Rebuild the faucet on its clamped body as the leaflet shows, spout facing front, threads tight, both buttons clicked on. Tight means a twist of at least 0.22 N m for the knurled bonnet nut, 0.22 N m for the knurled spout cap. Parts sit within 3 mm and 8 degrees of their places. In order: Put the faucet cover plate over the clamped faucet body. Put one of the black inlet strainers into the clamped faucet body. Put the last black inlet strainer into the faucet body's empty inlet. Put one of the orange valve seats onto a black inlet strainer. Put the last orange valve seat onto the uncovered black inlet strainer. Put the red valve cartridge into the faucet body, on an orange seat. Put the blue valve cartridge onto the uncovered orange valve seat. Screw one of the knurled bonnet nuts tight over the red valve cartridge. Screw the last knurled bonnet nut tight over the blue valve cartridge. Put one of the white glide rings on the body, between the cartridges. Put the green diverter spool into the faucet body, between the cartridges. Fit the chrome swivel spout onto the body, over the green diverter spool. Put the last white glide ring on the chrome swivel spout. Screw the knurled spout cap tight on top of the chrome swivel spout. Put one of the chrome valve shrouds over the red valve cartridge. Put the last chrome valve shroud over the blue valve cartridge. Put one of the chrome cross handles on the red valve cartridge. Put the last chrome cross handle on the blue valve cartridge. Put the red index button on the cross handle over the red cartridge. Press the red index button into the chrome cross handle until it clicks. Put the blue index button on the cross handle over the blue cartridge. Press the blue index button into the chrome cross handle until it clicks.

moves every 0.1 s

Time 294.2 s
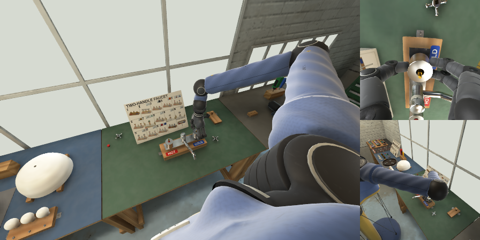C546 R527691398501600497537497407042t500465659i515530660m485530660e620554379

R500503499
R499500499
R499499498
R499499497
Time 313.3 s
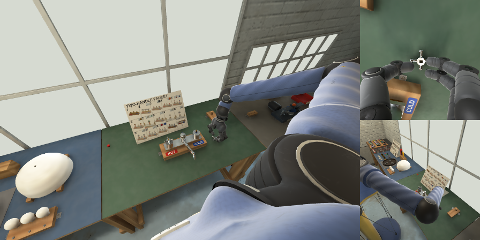C546 R564706403500600500559500419024t500476659i515523661m485522660e644560359

R502510499500495500500
R500505499
hold
hold
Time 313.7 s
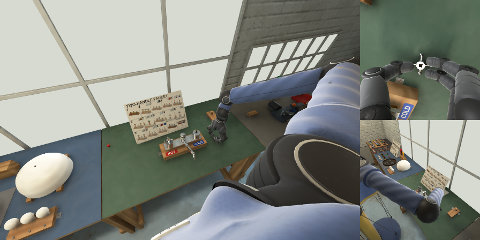C546 R564710403500600500563500422024t500476659i515523661m485522660e643561360

hold
Rt500505499i500494499m500495500
hold
Rt500505500m500495500
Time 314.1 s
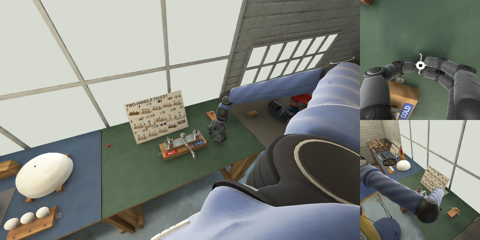C546 R564709403500600500563500422016t500480658i515518660m485518660e643561360

Rt500503500i500495500m500495500
Rt500503500i500496500m500495500
Rt500503500i500495500m500495500
Rt500501500i500495500m500495500
Rt500501499i500499499m500499499
Rt500503497i500498498m500498498
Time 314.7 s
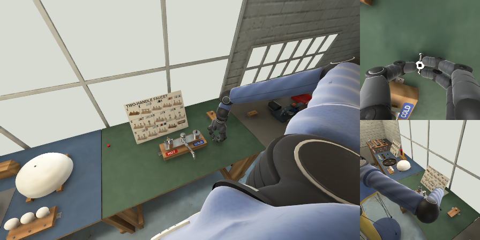C546 R564709403500600500563500422009t500481659i515513661m485513661e643561360

Rt500505497i500498498
R499495497m500497498
R497485495t500506497i500496498m500496498
R492474489501502500500
